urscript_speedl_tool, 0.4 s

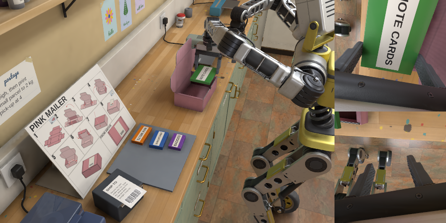R 317 710 1384, 0 100 0, 6 0 100, 60. L 184 735 1310, -5 99 -13, -92 0 39, 92. Base. Camera 862, 0 60 80, 100 0 0

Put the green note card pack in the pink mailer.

speedl(in_tool([0.000, 0.000, 0.000, 0.00, 0.00, 0.00]), a=5) # right
rq_move(117) # right
speedl(in_tool([0.014, 0.023, 0.023, 0.00, 0.00, -0.01]), a=5) # left
rq_move(59) # left
set_base([0.000, 0.000, 0.000])
